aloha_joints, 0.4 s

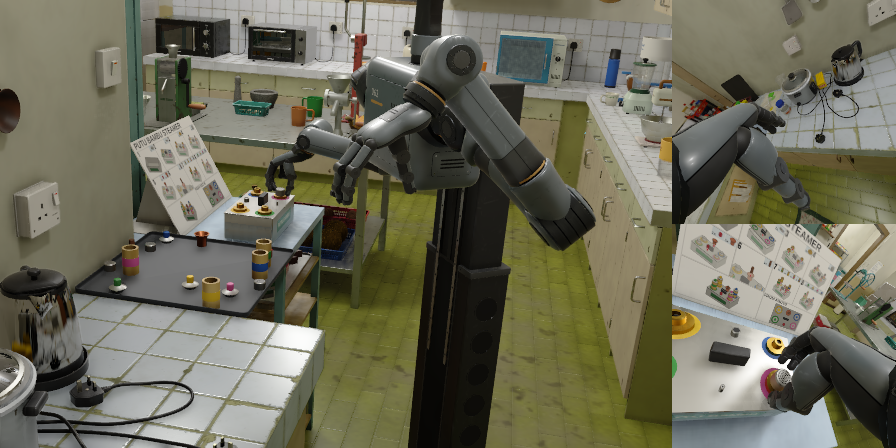R joints -40 8 48 119 30 -58 16, 148 -646 108, 10 1 -100, 50 -86 4, 44, tips 17 16 123, 26 77 125, 6 77 124, -13 40 66. L joints -13 63 55 131 81 -102 16, 381 472 458, 0 0 -100, -100 0 0, 96, tips 17 13 122, 29 -106 123, 6 -107 125, -18 -107 121. Torso joints 799. Base. Camera 879 1476 791, -38 -87 -33, -92 38 5
[-0.235, 1.107, 0.968, 2.282, 1.420, -1.777, 0.277, 1.00, 0.017, 0.013, 0.122, 0.029, -0.106, 0.123, 0.006, -0.107, 0.125, -0.018, -0.107, 0.121, -0.702, 0.133, 0.845, 2.078, 0.529, -1.013, 0.282, 0.46, 0.017, 0.016, 0.123, 0.026, 0.077, 0.125, 0.006, 0.077, 0.124, -0.013, 0.040, 0.066, 0.799, 0.000, 0.000, 0.000]

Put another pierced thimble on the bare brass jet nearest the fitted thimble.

[-0.235, 1.108, 0.964, 2.281, 1.418, -1.775, 0.277, 1.00, 0.017, 0.013, 0.122, 0.029, -0.106, 0.123, 0.006, -0.107, 0.125, -0.018, -0.107, 0.121, -0.701, 0.189, 0.804, 2.161, 0.461, -1.105, 0.421, 0.46, 0.017, 0.015, 0.123, 0.026, 0.076, 0.125, 0.006, 0.077, 0.124, -0.013, 0.040, 0.067, 0.799, 0.000, 0.000, 0.000]
